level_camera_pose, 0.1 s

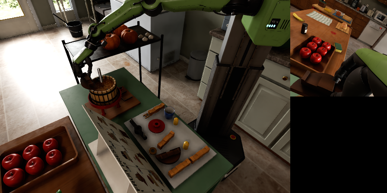R -310 510 707, 1 98 -17, -84 -8 -54, 16, tips 14 30 124, 23 61 126, 5 62 125, -10 43 56. Base. Camera 771, -1 68 73, 100 2 0
R422628427501598483416492446016t500500500i500500500m500500500r500500500 B500500500

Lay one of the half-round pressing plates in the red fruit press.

R426627432511598481417498444001t504529489i497484495m501489495
